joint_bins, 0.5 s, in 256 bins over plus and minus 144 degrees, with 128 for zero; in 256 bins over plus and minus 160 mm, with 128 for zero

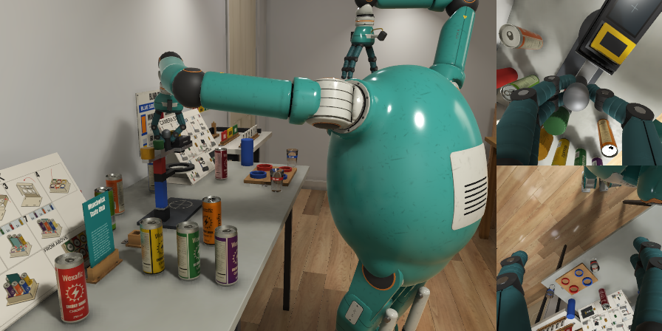R joints 7 146 44 115 -26 89 141, 242 -183 463, 1 0 -100, 0 100 0, 126, tips 0 -75 146, 12 74 147, -12 74 147. L joints 86 66 -61 73 -92 91 -90, 582 351 266, 17 1 -99, -43 -90 -8, 12, tips 0 16 143, 12 -12 146, -12 -15 146. Torso joints 483. Base. Camera -602 1010 523, 74 -62 -25, -64 -77 0

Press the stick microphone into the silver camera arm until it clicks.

128 128 128 128 128 128 128 255 128 128 128 128 128 128 128 128 128 128 128 128 128 128 128 128 24 128 156 145 128 105 140 128 102 142 128 128 128 128
